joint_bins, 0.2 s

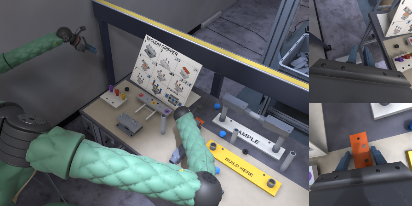R joints 49 69 -76 103 -143 51 65, 771 -524 16, 55 -13 -83, -22 -97 0, 62. L joints 40 41 -40 98 -123 59 -3, 897 220 158, 55 -45 -70, -62 -78 1, 19. Torso joints 744. Camera -143 -794 1153, 60 34 -72, 49 -87 0

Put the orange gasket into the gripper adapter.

128 128 128 128 129 128 128 52 128 128 128 128 128 128 128 45 128
